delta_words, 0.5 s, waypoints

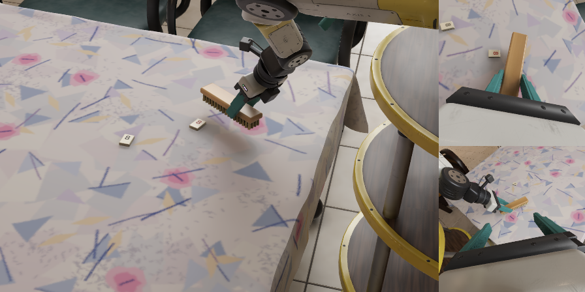R 232 762 1567, -64 68 -37, -49 2 87, 110. L 75 952 1448, -35 85 39, 75 0 67, 43. Camera 1532, 2 59 81, 100 -3 0

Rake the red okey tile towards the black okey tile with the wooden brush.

R right 0 tipaway 0 L up 2 near 1 tipaway 0 close 10
